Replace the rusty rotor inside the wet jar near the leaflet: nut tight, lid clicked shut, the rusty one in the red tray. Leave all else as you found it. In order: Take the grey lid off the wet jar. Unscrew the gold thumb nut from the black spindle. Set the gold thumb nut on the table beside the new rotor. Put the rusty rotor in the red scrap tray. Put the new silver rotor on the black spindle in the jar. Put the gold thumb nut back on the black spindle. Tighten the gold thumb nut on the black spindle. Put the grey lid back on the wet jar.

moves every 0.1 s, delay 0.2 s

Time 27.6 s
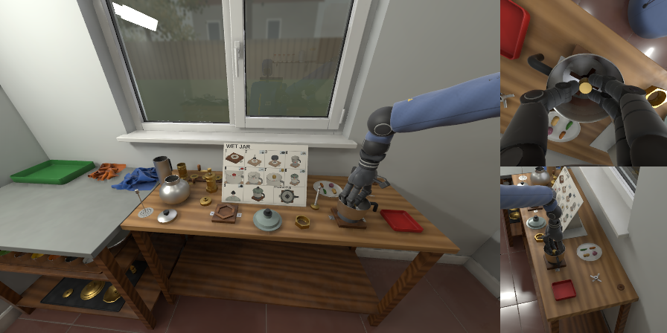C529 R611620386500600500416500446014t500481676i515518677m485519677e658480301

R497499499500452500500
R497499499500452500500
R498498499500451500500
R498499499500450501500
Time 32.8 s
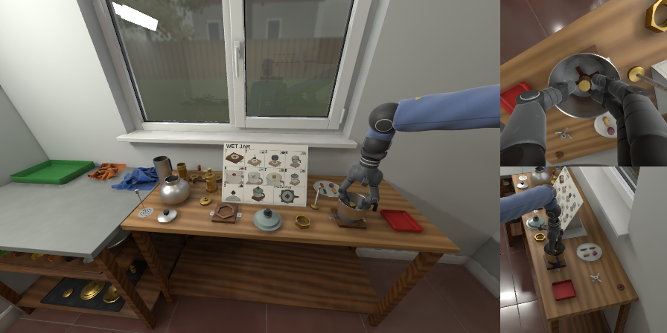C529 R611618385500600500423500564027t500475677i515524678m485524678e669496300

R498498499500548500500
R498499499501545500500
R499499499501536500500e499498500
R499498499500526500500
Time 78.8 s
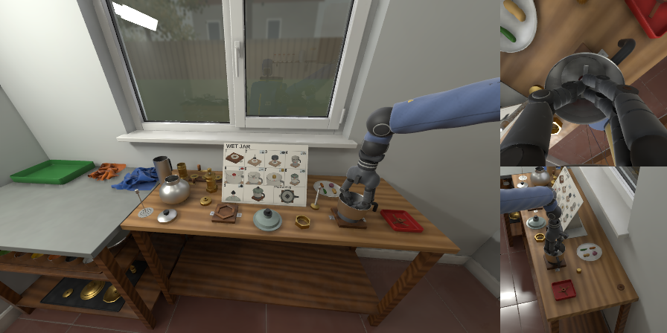C529 R610621386500600500557500418000t500492675i515507676m485511678e662486302

Rt500503498i500499499m500494497
R499498499t500498500i500504501m500499499
Rt500491501i500509502m500505500
Rt500489501i500511502m500508500
R500497499i500508501
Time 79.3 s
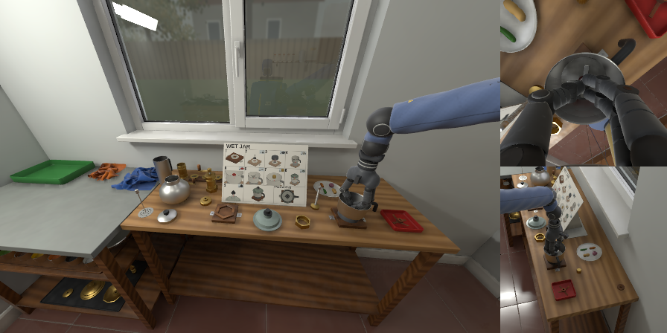C529 R610620386500600500557500418000t500491675i515509677m485510678e662486302

R500495499
R499489499
R499482499
R499473499e501494492
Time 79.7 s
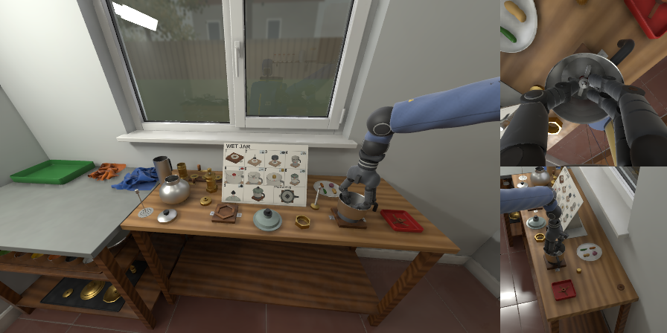C529 R611619386500600500557500417015t500480676i515518678m485518678e662485301

R500466500
R509466507
R520471516
R529487525
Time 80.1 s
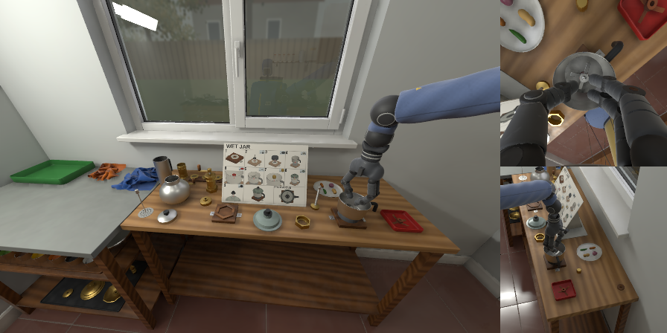C529 R611608387500600501557500418015t500480676i515518678m485518678e661481296

R535502530
R538511532
R537513531
R534517527
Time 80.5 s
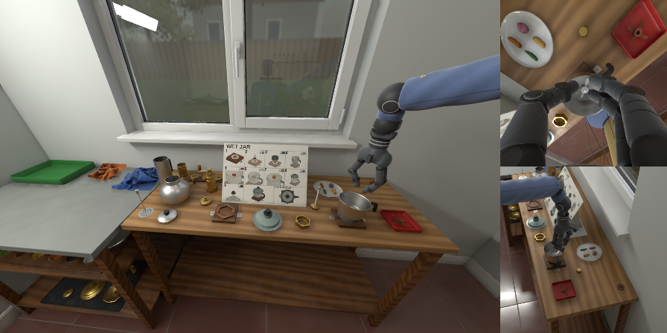C529 R623604397500600500557500418015t500480676i515518678m485518678e659480299

R530522524
R520525516
R510525508
R503519502
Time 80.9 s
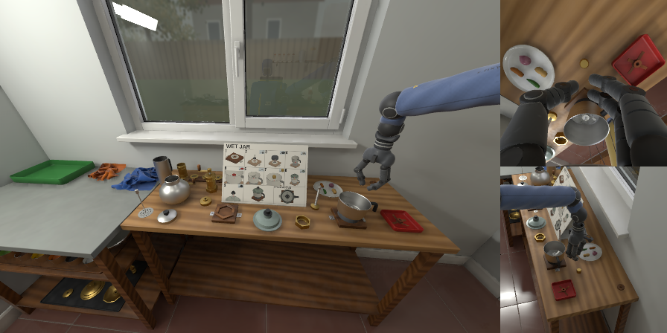C529 R639613410500600499557499418015t500480676i515518678m485518678e657486309

R500512499e506513505
R499504499
R499501499
hold
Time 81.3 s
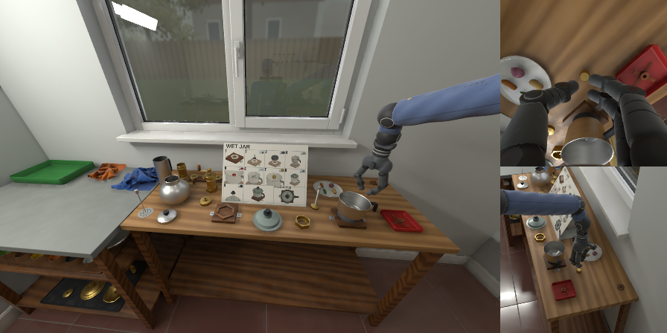C529 R640621411500600500557500418015t500480676i515518678m485518678e658490311

hold
hold
R500504499t500491500i500509500m500509500
R499509499
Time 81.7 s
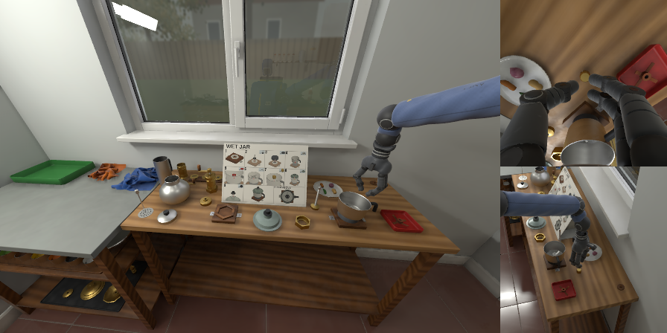C529 R640622412500600500557500418015t500480676i515518678m485518678e658490311

R499513499i500508500
R499514499
R499516499
R499517499
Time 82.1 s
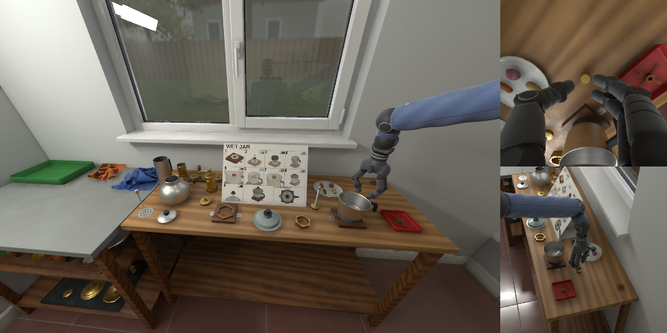C529 R640626412500600500557500418031t500472676i515526678m485526678e659492312

R499514499
R499510499
R499506499
R499503499
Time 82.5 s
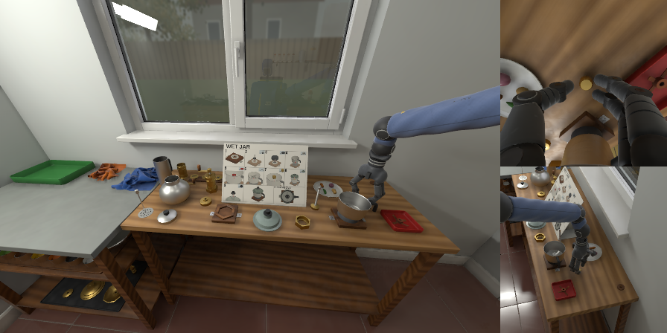C529 R640634412500600500557500417033t500471676i515527678m485527678e659496315

R500501499
hold
R499498499
hold
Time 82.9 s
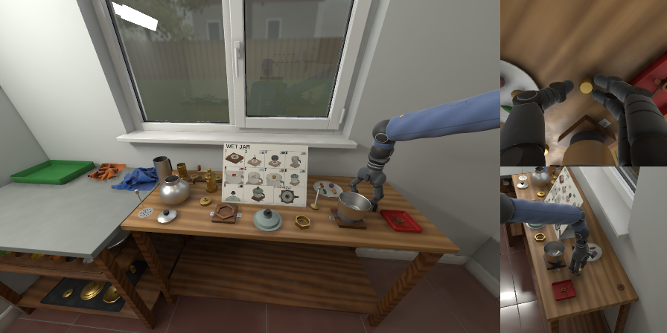C529 R640636412500600500557500418033t500471676i515527678m485527678e659496315

R499498499
hold
Rt500504500i500495500m500495500
hold
Rt500504500i500495500
Rt500504500i500495500m500495500
Rt500504500i500495500m500495500
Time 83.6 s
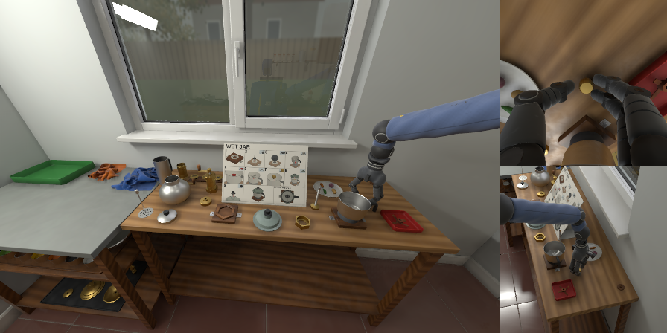C529 R640636412500600500557500418026t500475676i515524678m485523678e659496315

Rt500504500i500495500m500495500
Rt500504500i500495500m500495500
Rt500501500i500499500m500499500
Rt500507498i500495498m500495498
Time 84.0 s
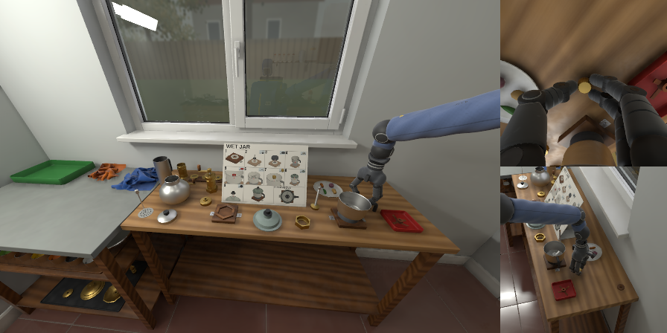C529 R640636412500600500557500418019t500478676i515519678m485519678e659496315

Rt500514494i500489495m500489495
Rt500519492i500485494m500485494
Rm500487495
R499495499t500518492i500485494m500486495
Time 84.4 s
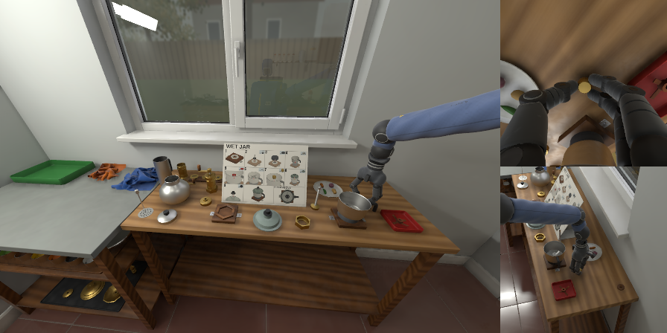C529 R640636412500600500557500418015t500480676i515517678m485517677e659496315

R499490499m500487495
R499487499
R499486499
R499490498
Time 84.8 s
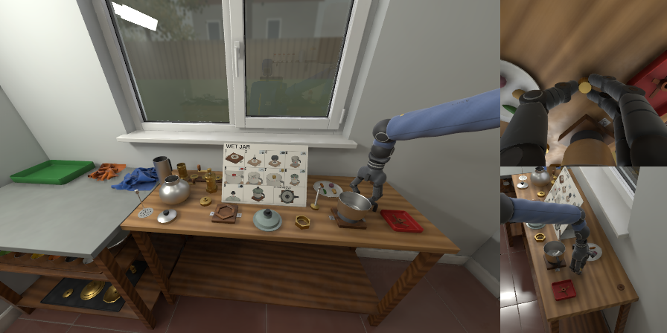C529 R640634412500600500557500418014t500481676i515517678m485517677e659495314

R500495498
hold
hold
R499498499
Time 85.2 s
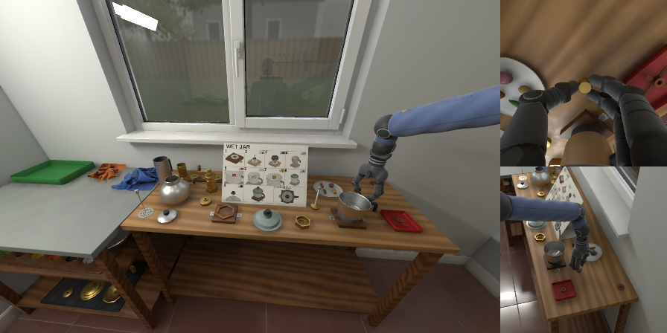C529 R640631412500600500557500418014t500481676i515517678m485517677e659494314

R499494499
R499487499
R499479499
R499471499
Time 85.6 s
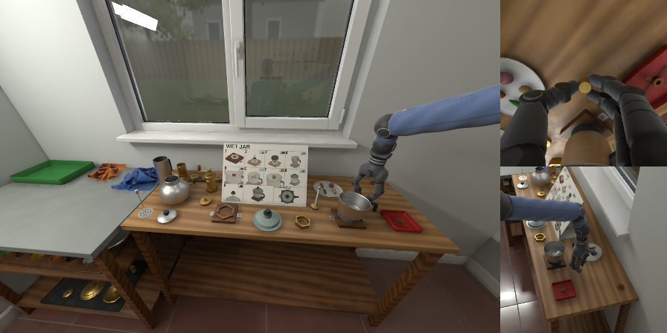C529 R640629412500600500557500418014t500481676i515517678m485517677e659493313

R497463497500498500500e497489493
R494456495500493500500
R487457489500483500500
R477464481499471500500
